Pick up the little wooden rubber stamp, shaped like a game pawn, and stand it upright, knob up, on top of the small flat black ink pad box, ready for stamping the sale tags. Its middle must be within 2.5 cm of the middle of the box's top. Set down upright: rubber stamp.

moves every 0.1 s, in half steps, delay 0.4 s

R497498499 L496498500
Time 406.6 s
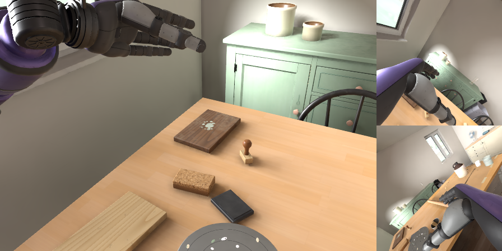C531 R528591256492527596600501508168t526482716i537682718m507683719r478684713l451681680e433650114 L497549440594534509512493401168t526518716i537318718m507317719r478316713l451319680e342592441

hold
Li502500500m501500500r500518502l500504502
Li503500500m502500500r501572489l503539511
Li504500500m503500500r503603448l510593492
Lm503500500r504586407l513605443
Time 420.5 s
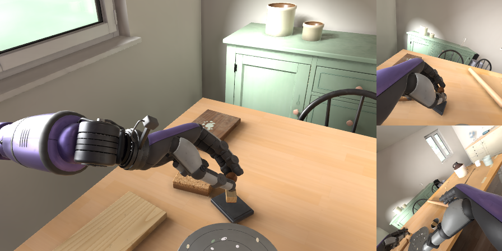C531 R528591255492527596600501508168t526482716i537682718m507683719r478684713l451681680e433650114 L519630404576562479472501404017t527441717i542398720m511399719r482425598l461427589e341612429

L498502501
L498506501
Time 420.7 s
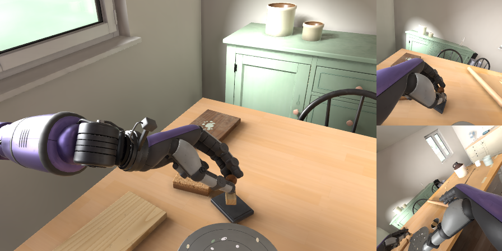C531 R528591256492527596600501508168t526482716i537682718m507683719r478684713l451681680e433650114 L519630403575562477471501404017t527441717i542398720m511399719r482425598l461427589e340612429

L498512501
L496514500
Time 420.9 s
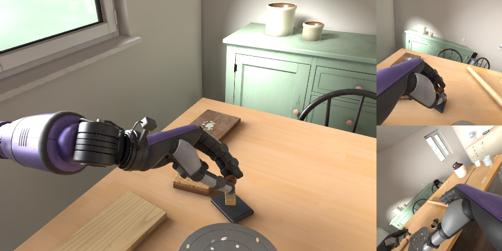C531 R528591256492527596600501508168t526482716i537682718m507683719r478684713l451681680e433650114 L519630403575562477470500405017t526442717i542398719m511399719r482425598l461427589e340611429

L496514500
L498512501t501489497m500504498
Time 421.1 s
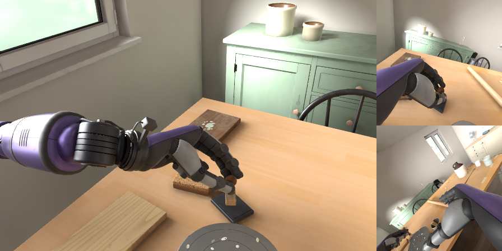C531 R528591256492527596600501508168t526482716i537682718m507683719r478684713l451681680e433650114 L519631403575562477470500405018t526442717i542398720m511398719r482425598l461427589e340611429

L498510501t501488497i498508497m500505498
L496508502t501489497m500504498e517510495
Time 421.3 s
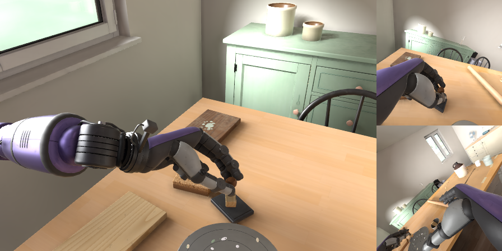C531 R528591256492527596600501508168t526482716i537682718m507683719r478684713l451681680e433650114 L519633403575562477470500405018t526442717i542398720m511398719r482425598l461427589e340612429

Lt501491498i498507498m500503499e518508497
hold
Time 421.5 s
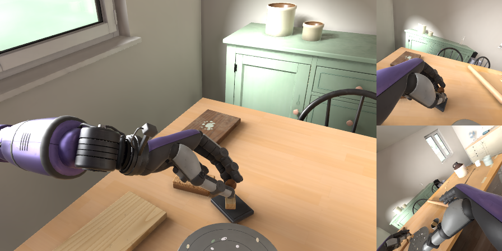C531 R528591256492527596600501508168t526482716i537682718m507683719r478684713l451681680e433650114 L519634403575562477470500405018t526442717i542398720m511398719r482425598l461427589e339612428

hold
Lt501495499i499503499m500502499
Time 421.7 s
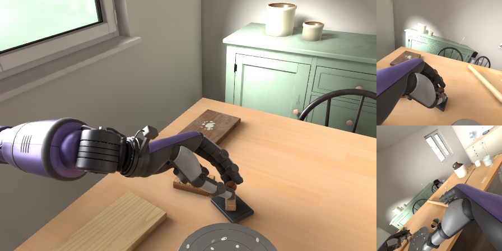C531 R528591256492527596600501508168t526482716i537682718m507683719r478684713l451681680e433650114 L519635403575562477470500405017t526442717i542398719m511399719r482425598l461427589e339613428

Lt500500499i500500499m500500499l500500501
Lt500501500i500499500m500499500l500500501
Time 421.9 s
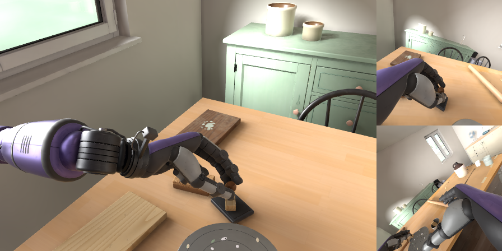C531 R528591256492527596600501508168t526482716i537682718m507683719r478684713l451681680e433650114 L519636404575562477470500405018t526442717i542398720m511398719r482425598l461427589e338613428

Lt500503500i500497500m500497500l501500500
Lt500503500i500496500m500496500l501500500
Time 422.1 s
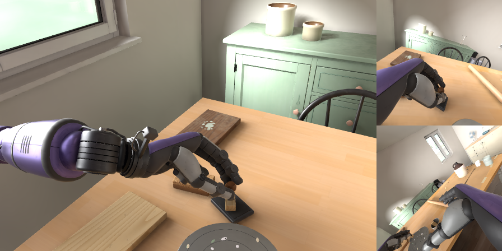C531 R528591255492527596600501508168t526482716i537682718m507683719r478684713l451681680e433650114 L519636404575562477470500405018t526442717i542398720m511398719r482425598l461427589e339613428

Lt500505500i500493500m500492500r500501503l501501503
Lt500503500r500500506l502505505
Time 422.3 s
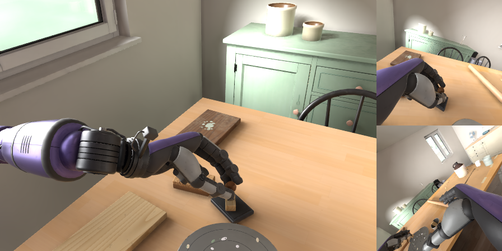C531 R528591256492527596600501508168t526482716i537682718m507683719r478684713l451681680e433650114 L519636404575562477470500405019t526443717i542397719m511398719r482425598l461427589e339613428

Lt500501500r500502506l501502505
Lr500504511l502504506
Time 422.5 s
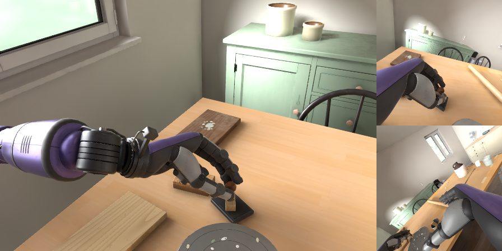C531 R528591256492527596600501508168t526482716i537682718m507683719r478684713l451681680e433650114 L519636404575562477470500405023t526445717i542395720m511396719r482425598l461427589e339613428

Lr500503509l501501509
L494494500t500508500i499492499m500491500r500499506
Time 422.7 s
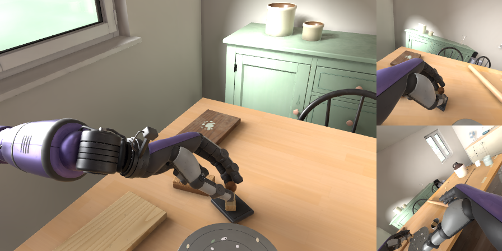C531 R528591256492527596600501508168t526482716i537682718m507683719r478684713l451681680e433650114 L519636404575562477470500405027t526446717i542392719m511393719r482425599l461427590e339613428

L486488504t500516500i499484499m500484500r500500504l501499505
L474476506i500485500
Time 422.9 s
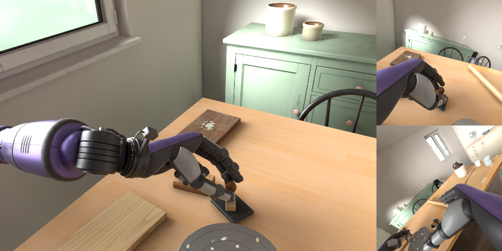C531 R528591256492527596600501508168t526482716i537682718m507683719r478684713l451681680e433650114 L519636404575562477470500405033t526448717i542389720m511389719r482426603l462431594e339613428

L463462511e492470518
L458446513r500501502e489456526
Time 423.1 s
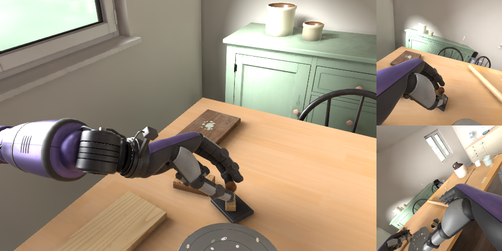C531 R528591256492527596600501508168t526482716i537682718m507683719r478684713l451681680e433650114 L519636403575562477470500405033t526448717i542389720m511389719r483429612l462432601e339613428

L457436511e491450530
L460432512e495448530
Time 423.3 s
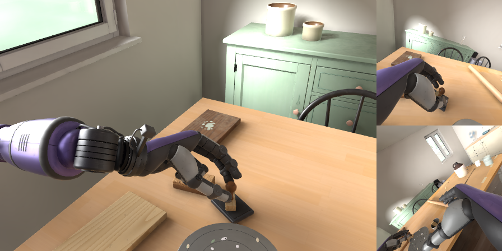C531 R528591256492527596600501508168t526482716i537682718m507683719r478684713l451681680e433650114 L517634404575562477470500405055t526459717i541377719m511377719r483428613l463432603e338612428

L462430513e500446530
L470434510e505456524
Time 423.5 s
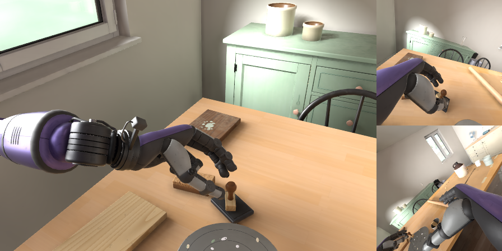C531 R528591256492527596600501508168t526482716i537682718m507683719r478684713l451681680e433650114 L513629405575561477470500404064t526463717i542373719m511373719r483429614l463431604e334608430

L477448507e511472517
L485468506e516490508
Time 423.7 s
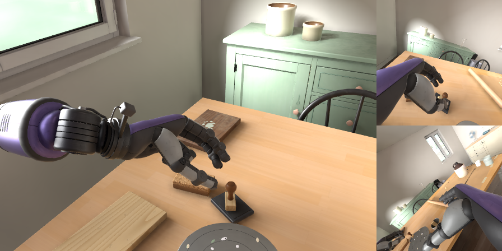C531 R528591256492527596600501508168t526482716i537682718m507683719r478684713l451681680e432649114 L510624406576561477470500405065t526464717i542373719m511373719r483430616l463431604e331601434

L493488503e521502504
hold
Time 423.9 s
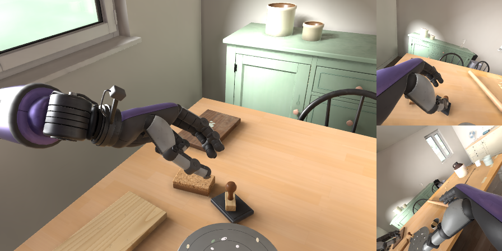C531 R528591256492527596600501508168t526482716i537682718m507683719r478684713l451681680e432650114 L505614408575561477470500405065t526464717i542373719m511373719r483430616l463431604e328594437

hold
hold
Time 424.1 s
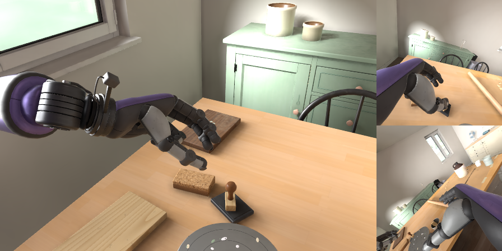C531 R528591255492527596600501508168t526482716i537682718m507683719r478684713l451681680e432650114 L503610408575562477470500405065t526464717i542373719m511373719r483430616l463431604e326589439

L494498500
hold
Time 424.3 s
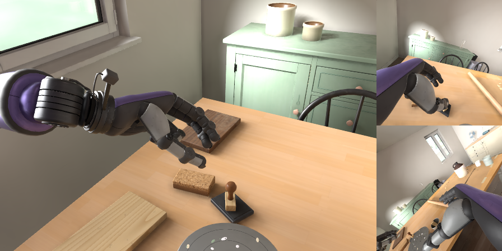C531 R528591256492527596600501508168t526482716i537682718m507683719r478684713l451681680e432650114 L503609408575562477470500405065t526464717i542373719m511373719r483430616l463431604e326588440

hold
hold
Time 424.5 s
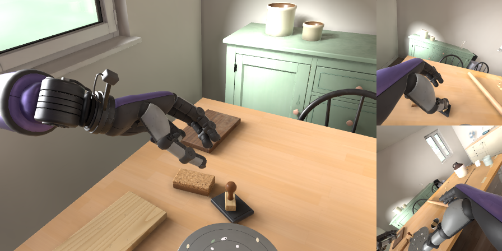C531 R528591256492527596600501508168t526482716i537682718m507683719r478684713l451681680e433650114 L503609408575562477470500405065t526464717i542373719m511373719r483430616l463431604e326588440

hold
hold
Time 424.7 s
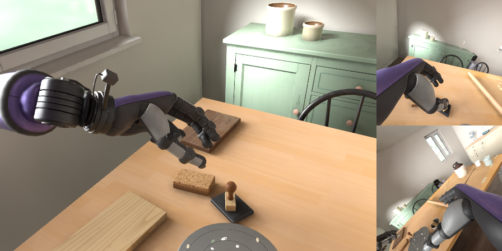C531 R528591256492527596600501508168t526482716i537682718m507683719r478684713l451681680e433650114 L503609408575562477470500405065t526464717i542373719m511373719r483430616l463431604e326588440

hold
hold
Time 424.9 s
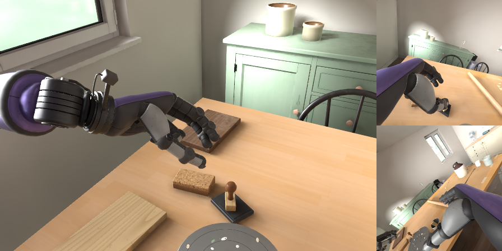C531 R528591256492527596600501508168t526482716i537682718m507683719r478684713l451681680e433650114 L503609408575562477470500405065t526464717i542373719m511373719r483430616l463431604e326588440

hold
hold
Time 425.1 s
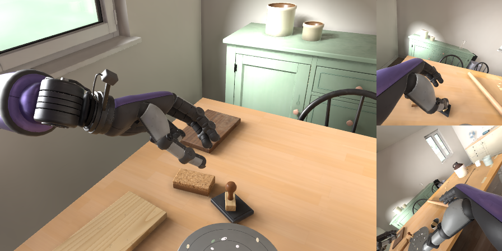C531 R528591256492527596600501508168t526482716i537682718m507683719r478684713l451681680e433650114 L503609408575562477470500405065t526464717i542373719m511373719r483430616l463431604e326588440

hold
hold
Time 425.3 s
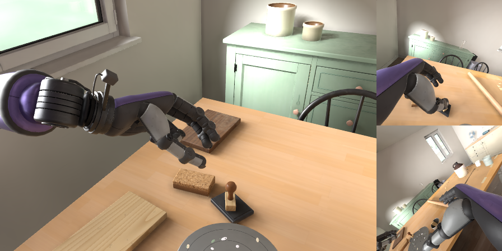C531 R528591256492527596600501508168t526482716i537682718m507683719r478684713l451681680e433650114 L503609408575562477470500405065t526464717i542373719m511373719r483430616l463431604e326588440

hold
hold
